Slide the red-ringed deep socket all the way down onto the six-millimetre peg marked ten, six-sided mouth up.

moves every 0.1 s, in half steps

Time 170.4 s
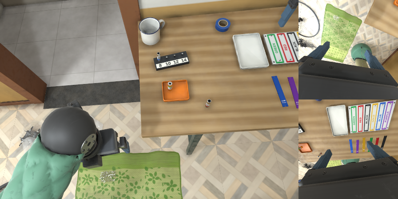C566 R602635370500600500598500518110e708598303 L459641275500600500598500517110e408606160

R504498498 L504496498
L507498501500502500500
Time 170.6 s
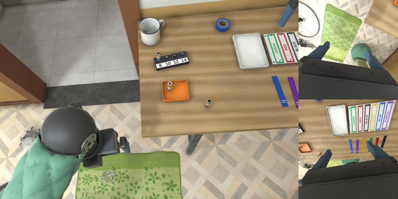C566 R602635370501600500598500518110e709598303 L459641275500600500598500517110e408606161

L514502507500506500493
R501496497 L529506515498514501500
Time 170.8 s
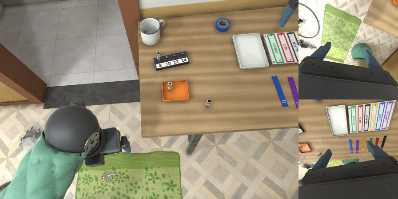C566 R602635370501600500598499518110e709598303 L461642276500600500599500514103e408605162

L545510525497522504493
L561514535497530504500
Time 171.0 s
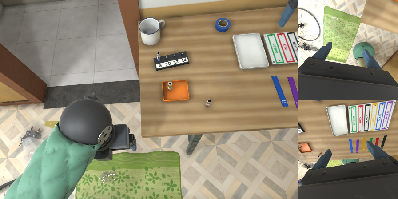C566 R602635370501600500598499518110e708598303 L466644279499600498600502505096e408603167

R504498498 L570518540496534502494
L571520542496534502500e519462588
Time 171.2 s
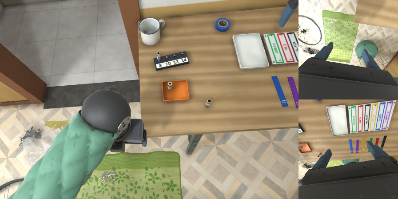C566 R602635370501600500598500518110e708598303 L474646284498600497600502491090e410600175

L573520543496536502493e523462591
L572518541497536504500e526468594
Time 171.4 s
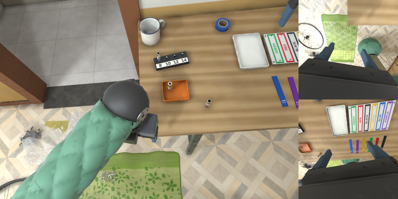C566 R602635370501600500598500518110e708598303 L481649289496600496598503478083e412595183

L572520541499536503494e528476593
L571520542498536501500e534478595
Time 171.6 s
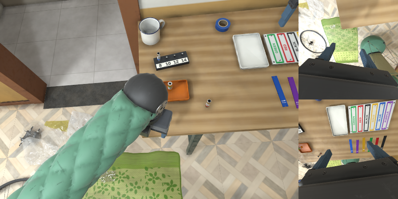C566 R602635370501600500598500518110e708597303 L489651294495600496594503465077e415592193

L571520542496536502493e536482596
L573520543496536502500e542482598
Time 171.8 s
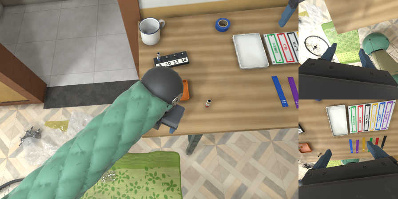C566 R602635370501600500598499518110e709597303 L496654298493600495588503452070e418590201

L574520545496536502494e547484600
L571520544497536504500e547490595
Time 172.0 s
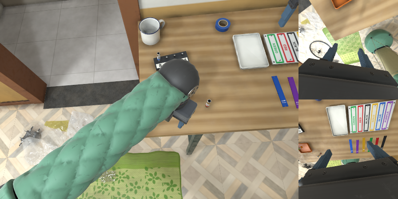C566 R602635370501600500598499518110e708597303 L504657304492599494581503441064e423588211

L571520544497536504493e549496594
L571518542498534501500e551498589
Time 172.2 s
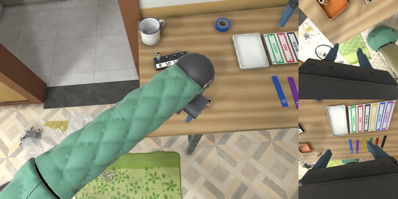C566 R602635370501600500598500518110e708597303 L512659309490599494572503431057e428587220

L573520543496536502493e556500591
L571520542497536504500e560504589
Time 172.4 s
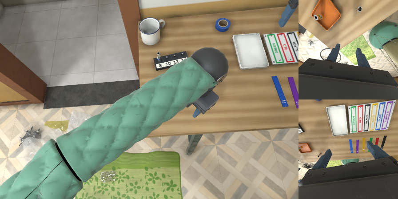C566 R602635370501600500598499518110e708597303 L519662313488599494562503421050e433586229

L573522543497536504494e561508586
L571520544498534501500e563508581
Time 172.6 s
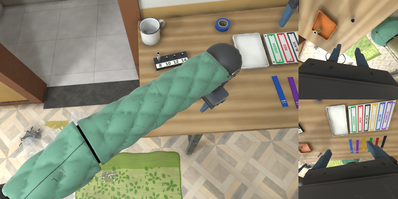C566 R602635370501600500598500518110e708597303 L527664318486599494551502414044e439586237

L574522545496536502500e568510583
R501496497 L572526546496534502500e570518582
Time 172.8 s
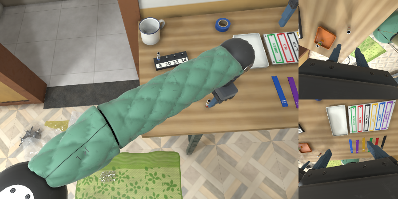C566 R602635370500600500598500518110e709597302 L535667323485599494539501408044e446586245

L570530545498530501500e566522575
L562532537500524500500
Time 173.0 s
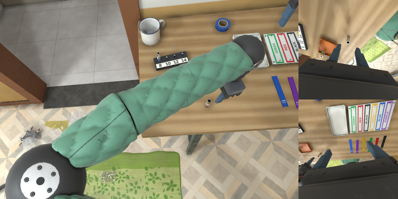C566 R602635370500600500598500518110e708597303 L542671328484599495529500404044e452587252

L549526528501518502497
L530520517501510502500
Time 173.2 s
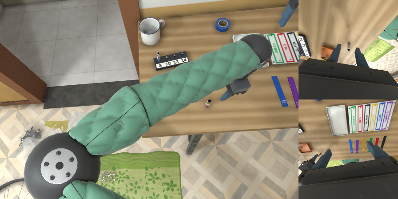C566 R602635370500600500598500518110e709597302 L547674331483598496523500403044e457589257

L518510509500506500500
L511504504500504500500
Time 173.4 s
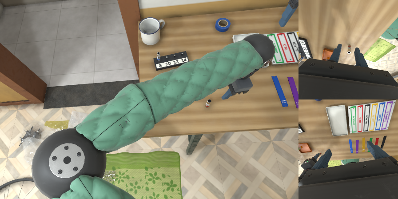C566 R602635370500600500598500518110e709597302 L548675332483598496521500402041e459590259

L505502502
L502500499
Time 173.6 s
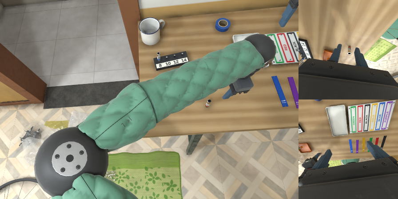C566 R602635370500600500598500518110e709597302 L549675333483598496521500402041e460590260

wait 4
L498496496
L498494496
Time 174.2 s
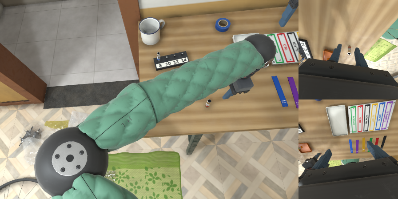C566 R602635370500600500598500518110e709597302 L549675332483598496521500402041e460590260

hold
L500496496
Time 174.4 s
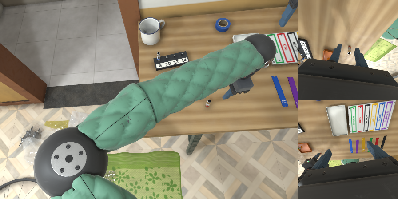C566 R602635370500600500598500518110e709597302 L549675332483598496521500402041e460590260

hold
hold
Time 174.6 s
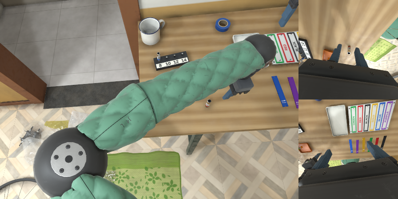C566 R602635370500600500598500518110e709597302 L549675332483598496521500402041e460590260

L491500495500500496500
L481506489503500492500
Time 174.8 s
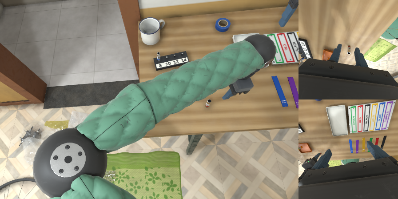C566 R602635370500600500598500518110e708597303 L548675332484599496521500402041e459591259

L466516480504500485500e458528471
L459526475504500480497
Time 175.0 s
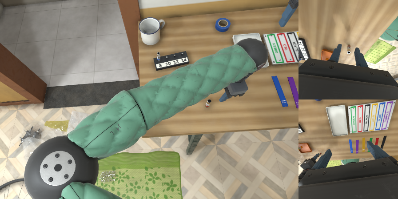C566 R602635370500600500598500518110e709597302 L545677330489599498521500402041e454593255

L458538478504500480497
L466550480504500485495
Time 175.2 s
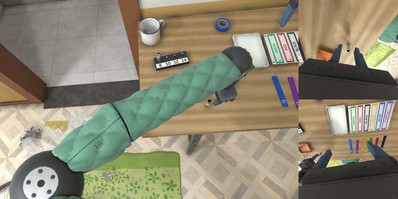C566 R602635370500600500598500518110e709597302 L540681328496600499521500402038e447597250

L483554488503500492500
L497548495e502534510
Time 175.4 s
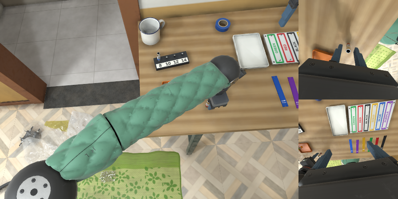C566 R602635369501600500598499518110e709597302 L538687326500600500521500402036e444602248

R504498498 L502536499e509520514
L502522499500500500500
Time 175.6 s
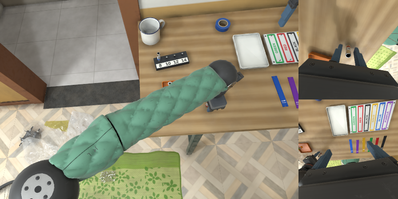C566 R602635370500600500598500518110e708597303 L538692327500600500521500402036e444603248

L501508497
hold
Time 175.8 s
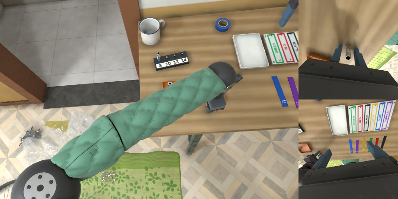C566 R602635370500600500598500518110e709597302 L538694327500600500521500402036e444604248

R499496498 L501496497500500500464
R499498498 L502498499
